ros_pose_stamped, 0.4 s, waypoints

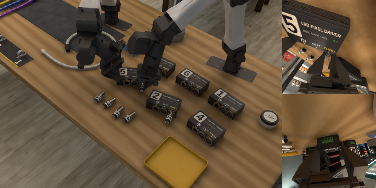R 373 -44 32, -36 61 -70, -86 -51 0, 65. L 373 62 21, 40 -1 -92, -50 84 -23, 18. Camera 1042 437 794, -60 -34 -73, -53 85 4
right_pose: {position: {x: 0.3727, y: -0.0443, z: 0.0319}, orientation: {x: -0.801, y: 0.459, z: 0.335, w: 0.190}}
right_gripper: {position: 0.0646}
left_pose: {position: {x: 0.3726, y: 0.0619, z: 0.0210}, orientation: {x: -0.278, y: 0.939, z: -0.063, w: 0.193}}
left_gripper: {position: 0.0175}

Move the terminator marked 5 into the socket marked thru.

right_pose: {position: {x: 0.3726, y: -0.0443, z: 0.0314}, orientation: {x: -0.800, y: 0.459, z: 0.336, w: 0.189}}
right_gripper: {position: 0.0750}
left_pose: {position: {x: 0.3725, y: 0.0619, z: 0.0211}, orientation: {x: -0.278, y: 0.939, z: -0.064, w: 0.193}}
left_gripper: {position: 0.0325}
